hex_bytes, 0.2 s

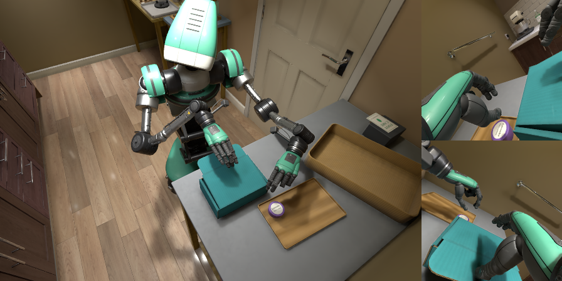R 53 704 523, 31 88 -36, 35 -46 -81, 96, tips 16 -7 123, 21 106 124, 4 106 125, -13 107 121, -28 104 102. L 206 727 404, -34 83 -44, 43 55 72, 24, tips 16 -27 125, 24 -66 125, 6 -66 125, -10 -40 66, -22 -39 60. Base. Camera 1693, -2 76 65, 100 2 0

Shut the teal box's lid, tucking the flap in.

85E91F7249AB7F781F00080480480D8008008008008008008008008008008008008A4720922800800800C19800800800800800800800800800800800800800800800800800800
